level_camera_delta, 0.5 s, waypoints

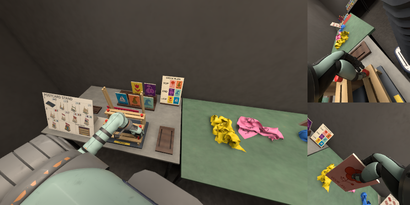R 504 167 166, 3 99 16, 22 -17 96, 3, tips 13 31 105, 21 46 106, 6 47 106. L -105 643 329, 0 100 1, -100 0 2, 9, tips 13 -28 105, 20 -48 106, 5 -50 106. Base. Head 28 44. Camera 747, 0 70 71, 100 0 0

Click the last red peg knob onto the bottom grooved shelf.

R501500499500500500497t500504499i499498499m500498499 L501515499500500500491t501490498i499509498m500507498 B500500500 E500500
